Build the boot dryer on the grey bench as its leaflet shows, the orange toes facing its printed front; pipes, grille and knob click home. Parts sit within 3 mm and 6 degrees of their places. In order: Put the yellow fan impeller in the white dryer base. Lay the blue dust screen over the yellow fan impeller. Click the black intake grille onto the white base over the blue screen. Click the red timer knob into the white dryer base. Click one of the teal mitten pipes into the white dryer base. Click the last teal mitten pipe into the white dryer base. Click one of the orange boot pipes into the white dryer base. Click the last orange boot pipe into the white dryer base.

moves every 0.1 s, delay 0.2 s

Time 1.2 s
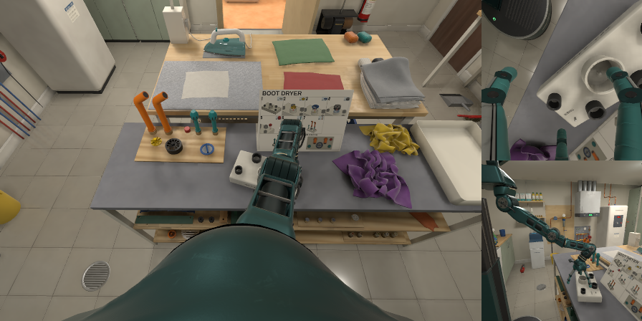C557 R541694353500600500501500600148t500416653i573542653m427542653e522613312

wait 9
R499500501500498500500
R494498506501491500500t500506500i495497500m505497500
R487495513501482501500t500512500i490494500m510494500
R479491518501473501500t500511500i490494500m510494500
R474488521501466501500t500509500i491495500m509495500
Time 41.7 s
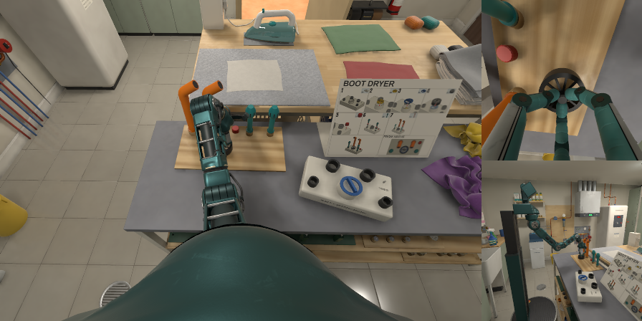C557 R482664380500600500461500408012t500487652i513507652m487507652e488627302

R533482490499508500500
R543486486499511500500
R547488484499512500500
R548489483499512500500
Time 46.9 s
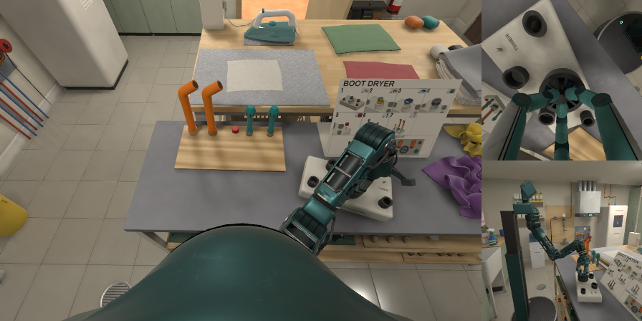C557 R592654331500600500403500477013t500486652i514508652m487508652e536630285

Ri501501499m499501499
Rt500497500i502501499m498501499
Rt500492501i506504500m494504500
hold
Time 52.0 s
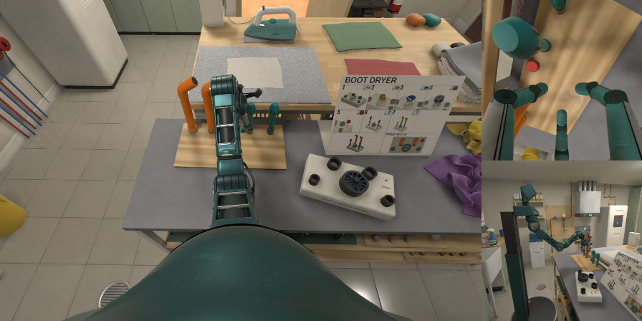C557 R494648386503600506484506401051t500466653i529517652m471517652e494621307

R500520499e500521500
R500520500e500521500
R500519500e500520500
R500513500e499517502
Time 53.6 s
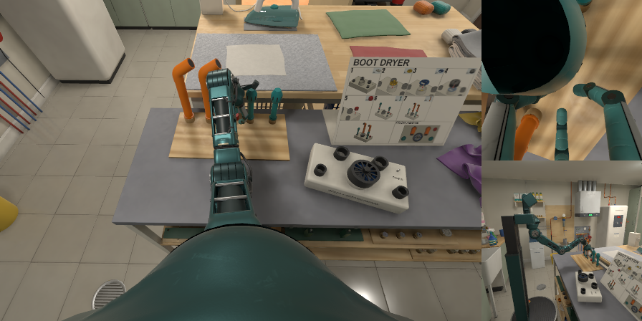C557 R494649399510599511488512402038t500472651i523513651m476514651e492615313

R500509519503497496500i506503502
R500506511
hold
R500500500501500500500
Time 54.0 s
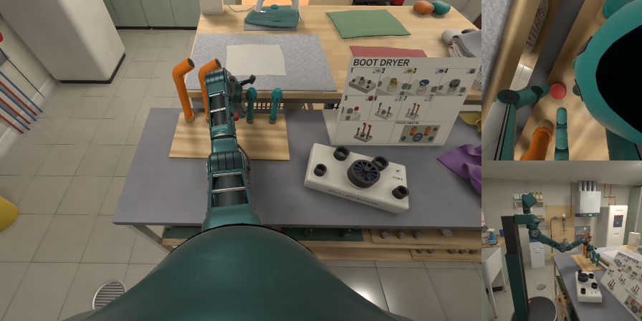C557 R494652407515598515492516402043t500469652i526515653m474515653e491611316

hold
R500501500
R500506503499499498500
R500511506497499497500
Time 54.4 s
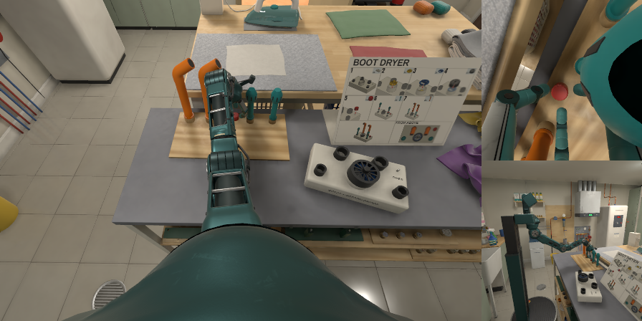C557 R494652407515598515492517402044t500469652i526515653m474515653e491611316

R500511506496500499500
R500509503495502501500
R501506501496503502500
R501503500497504503500t500503500i497498500m503498500
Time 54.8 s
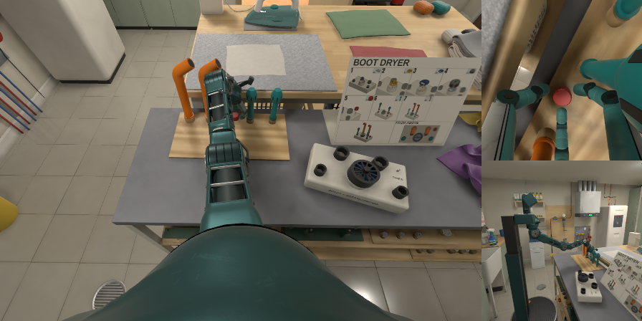C557 R494656409517598509492511401044t500469652i526515653m474515653e491605320

R501502500497504504500t500508500i495497500m505497500
R500501500498504505500t500510500
Rt500505500i495497500m505497500
Rt500504500i495497500m505497500
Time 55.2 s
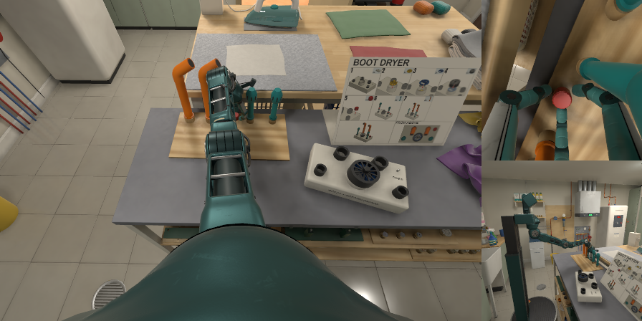C557 R494658409512599504486506401033t500476652i522513653m478513653e492600323

Rt500503499i494497498m505497498
Rt500510495i487493493m512493493
Rt500515493i481489489m519489489
Rt500513494i483490491m517490491
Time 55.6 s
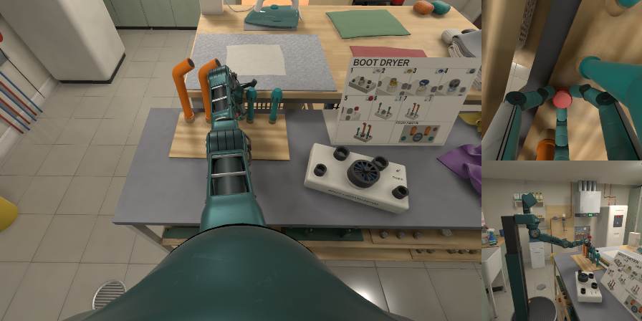C557 R494658409511599504485506401027t500479652i520511653m480511652e492600323

R500499500501498498500t500514494i481489490m519489490
R500499500502496496500t500514493i481489489
R500498500502496495500
R499497499503496496500
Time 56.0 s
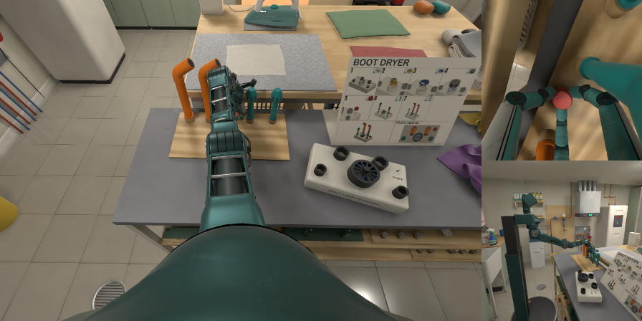C557 R494657409514599506488508401026t500480652i519511652m481511652e491601322

R499494499505496498500
R500492498505498499500
R500489495504500501500
R500487491503501503500
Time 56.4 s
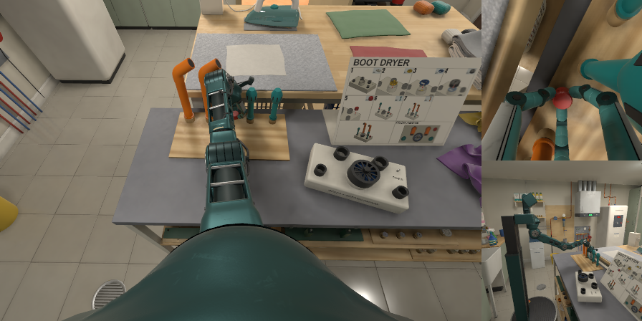C557 R494655408517598513493514401026t500480651i519511652m481511652e491608318

R501488485500503504500
R500489481498503504500
R499492478496503504500
R500495476496503504500
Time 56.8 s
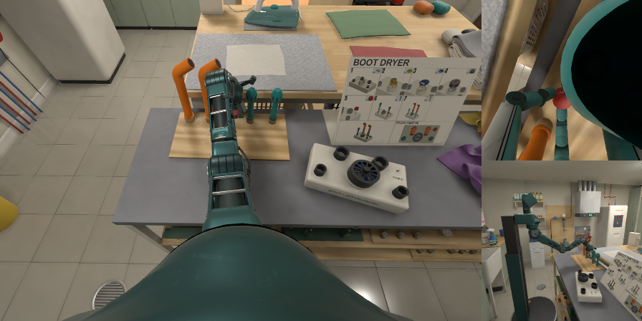C557 R494650403512598514490515402026t500480651i519511652m481511652e492614314

R501497476496502505500
R501498476496501504500
R501499477497501504500
R501500480497501503500
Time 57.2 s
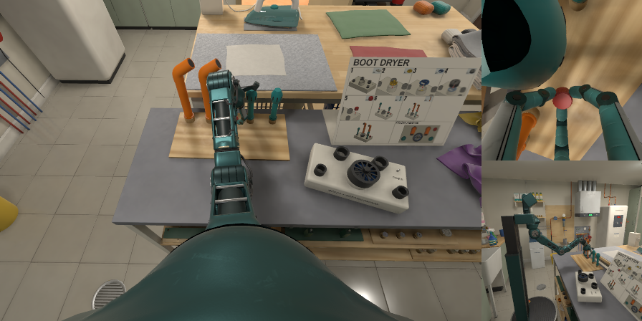C557 R494648392507599509486510401026t500480651i519511652m481511652e493620310

R501500489498501502500
R500500497
R500501500499500500500
R500500500
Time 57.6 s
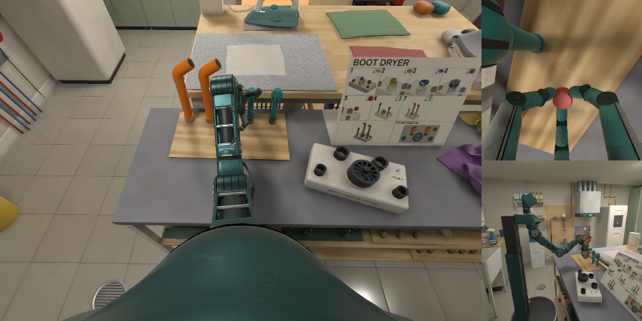C557 R494648386503600507484507401026t500480651i519511652m481511652e494623307

R501498498
R505494489500503499500
R511491479500506498500
R523490473499511498500
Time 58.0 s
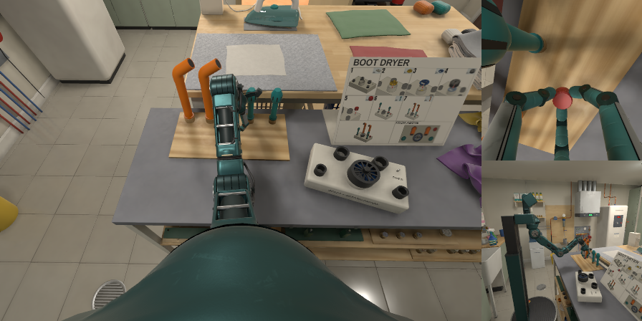C557 R495647384504600506483506402026t500480651i519511652m481511652e494623306

R535490472498516498500
R542491478498518498500
R545492485498518499500
R546492489498518499500
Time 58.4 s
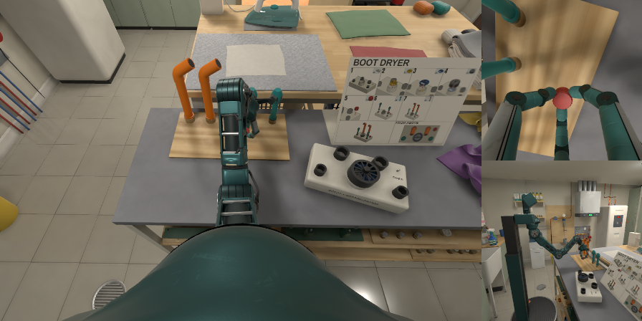C557 R506643374507600504466506406026t500480651i519511652m481511652e497627303

R547492492498518500500
R548492493498518500500
R549492494498518500500
R549491494499518500500
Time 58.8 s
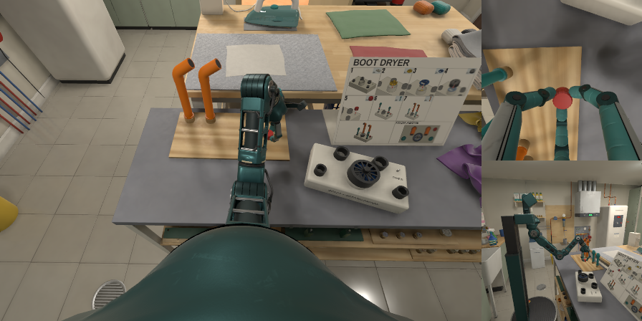C557 R529639369508600499439504421026t500480651i519511652m481511652e507624305

R550491493500518500500
R551491493500518500500
R551491492500518500500
R552491491500517499500
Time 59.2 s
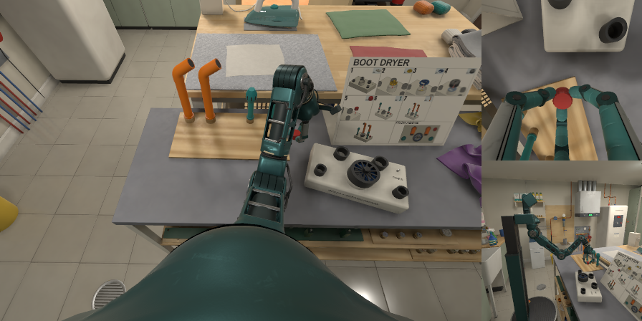C557 R551635366506600496420502440026t500480651i519511652m481511652e518619308

R552492490500516499500
R552493489500516499500
R551494488500515499500
R551494487499514499500
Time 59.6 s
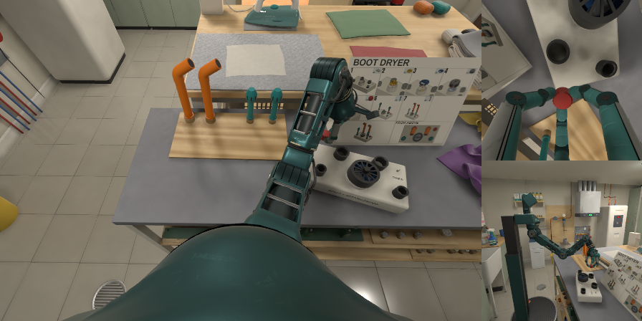C557 R574632361505600494407502463026t500480651i519511652m481511652e530612309

R551495485499514499500
R551497484500513499500
R549499482500512499500
R548501479500512499500
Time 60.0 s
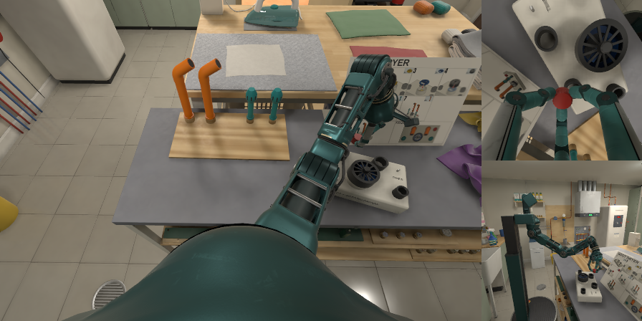C557 R596630355504600492401503483026t500480651i519511652m481511652e543603308

R547503476500511499500i480490489m520489489
R546507474500511499500
R542511475501510498500i480490489m520489489
R530515481501507498500i480490489m520490489
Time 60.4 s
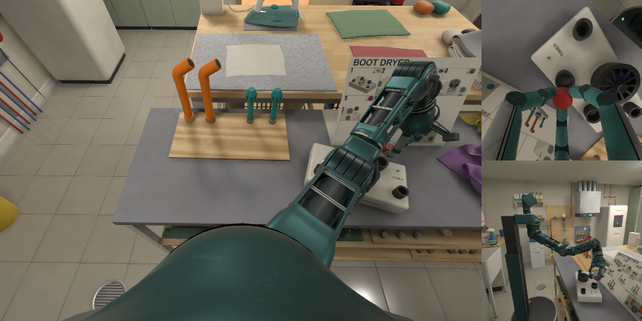C557 R617632345503600491400503501026t500480651i519511652m481511652e554594304

R517517488501504499500i480490489
R507511494i480490489m520490489
Ri480490489m520490489
Ri480490489m520490489
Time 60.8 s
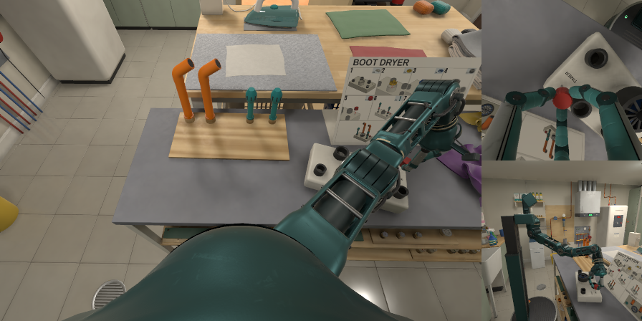C557 R626638338503600492400504508026t500480651i519511652m481511652e559592300

Ri480490489m520490489
Ri480490489m520490489
Ri480490489m520490489
R500505500i480490489m520490489
R500512500i480490489m520490489
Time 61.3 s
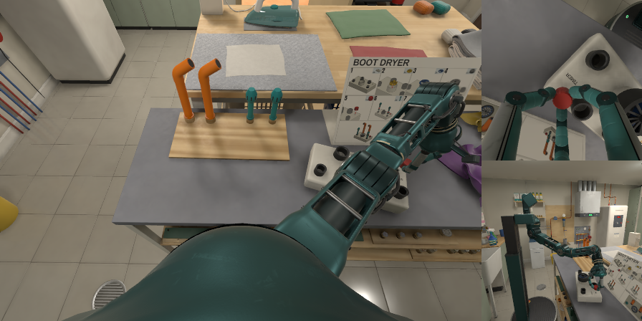C557 R626638338504600492400504508026t500480651i519511652m481511652e559593300

R500515500i480490489m520490489
R500514500500501500500i480490489m520490489
R500513500i480490489m520490489
R500512500i480490489m520490489
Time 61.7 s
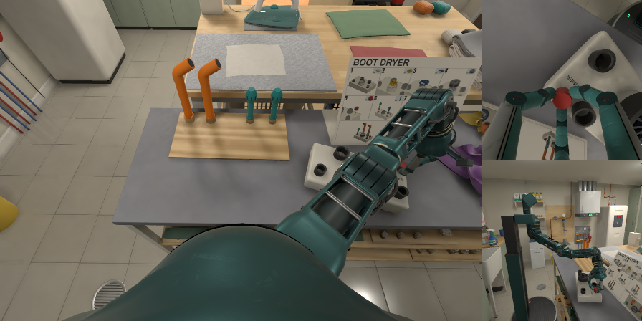C557 R626644338503600492400504508026t500480651i519511652m481511652e558594300

R500509500i480490489m520490489
R500504500i480490490m520490490
R500504500i480490490m520490490
Ri480490490m520490490
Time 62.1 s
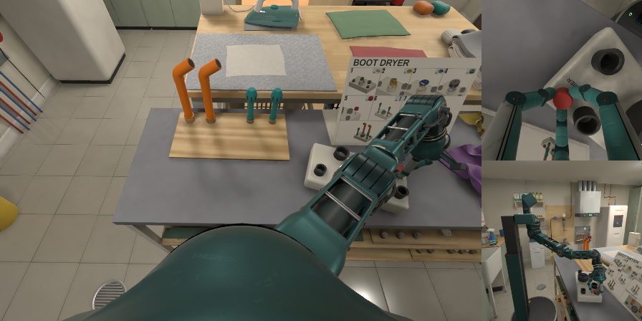C557 R627647339504600492400505509026t500481651i519511652m481511652e559594300

Rt500513494i480490489m520490489
R500502500i480490489m520490489
R500500500i480490489m520490489
R500498500i480490489m520490489
Ri480491489m520490489
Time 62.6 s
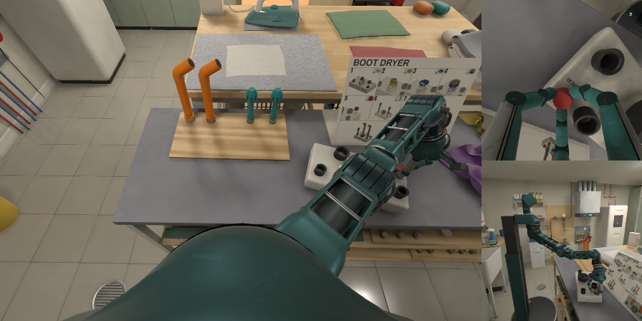C557 R626646338504600492400504509026t500481651i519511652m481511652e558594300

Ri480491489m520490489
Ri479491489m520490489
Ri479491489m520490489
R500499500t500507497i489495495m511495495
R500500501t500499500i499500500m501500500
Ri501500500m499500500
R500501500t500499500i501501500m499501500
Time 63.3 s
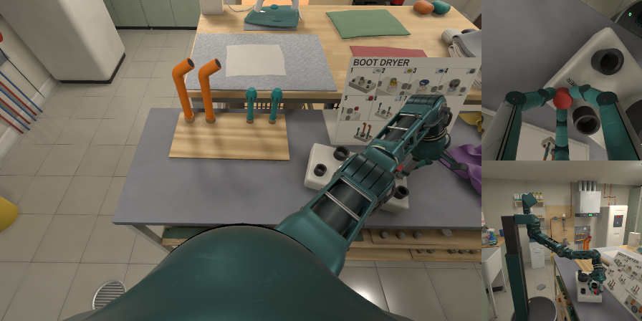C557 R626646338504600492400504509026t500480651i520511652m481511652e558594300

R500501500t500498500i501501500m498501500
Rt500497500i502501500m498501500
Rt500492501i506504500m494504500
Rt500492501m495503500
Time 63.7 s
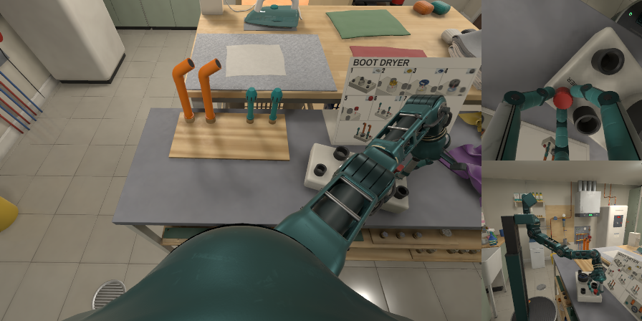C557 R626646338504600492400504509032t500478651i522513653m478512652e558594300

Ri504502500
R499500499t500497500m497502500
hold
hold
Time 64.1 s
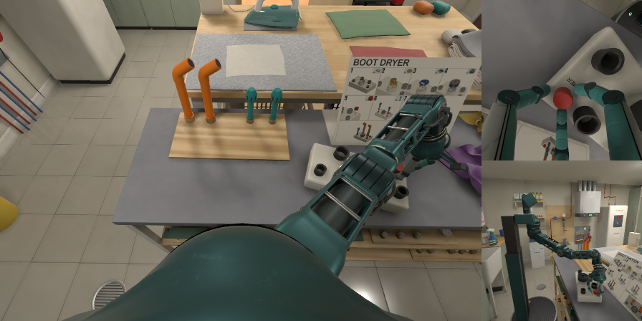C557 R626646338504600492400504509045t500470652i527516653m474515652e558595300

hold
hold
R500496500m499500501e500496500
R500489500e500488500
R500481500e500481500
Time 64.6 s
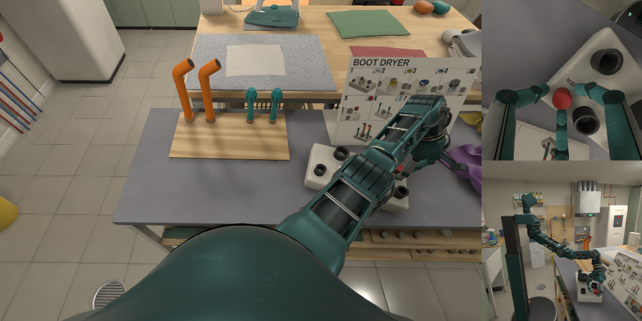C557 R626646338503600492400504509046t500469652i527516653m472516652e558595300

R500475500m501499500e500478501
R499474500e500479501
R499476500e500479500
R500479500e500478500
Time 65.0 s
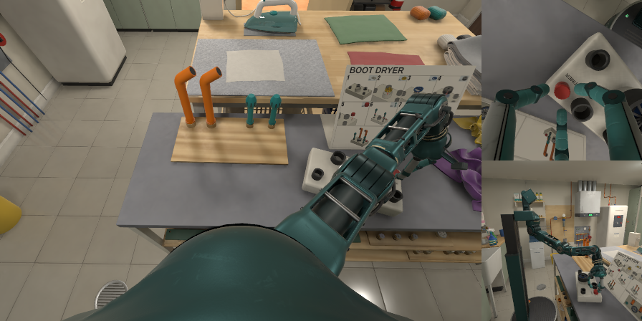C557 R626645338504600492400504509046t500469652i527516653m472516653e558595300

R500478500e500478500
R500478500e500478500
R500480500e500479500
R500484500e500480500
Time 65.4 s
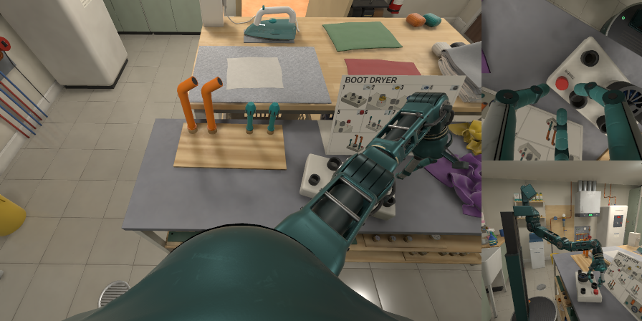C557 R626645338504600492400504509046t500469652i527516653m473516653e558596300

R500490500e500485500
hold
hold
R500500500
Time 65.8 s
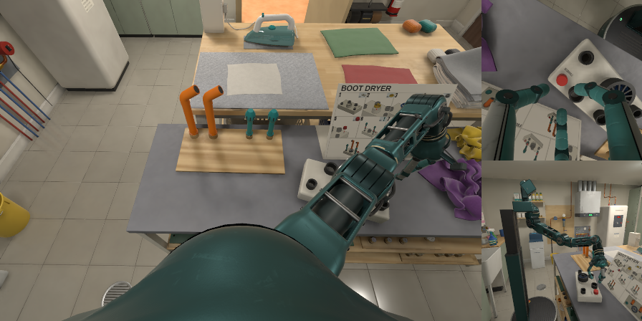C557 R626647338503600492400504509046t500469652i527516653m473516653e558595300

hold
hold
R490498509500499500500t500494500i505503500m495503500
R479496520500498500500t500492500i507504500m493504500
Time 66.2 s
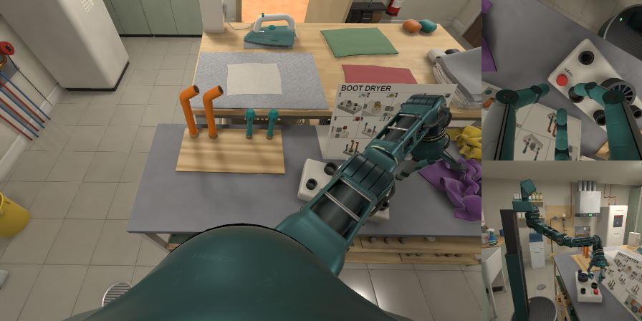C557 R626646338503600492400504509046t500469652i527516653m473516653e558595300

R469495529500497500500t500493500
R462495534501496500500
R459495535501495500500
R459494535501494500500
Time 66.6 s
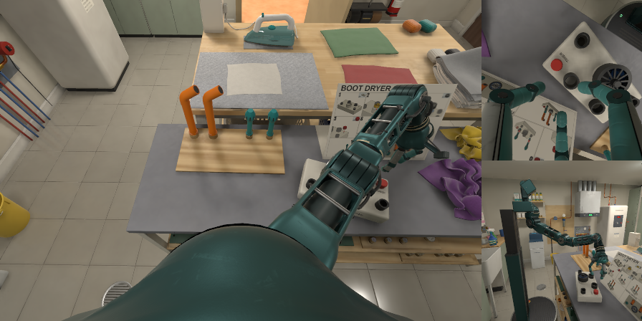C557 R616645348504600493400504505061t500461652i533519653m466519653e553596304

R459493534501494500500
R459493533501493500500
R458493532502492499500
R457493531502492499500
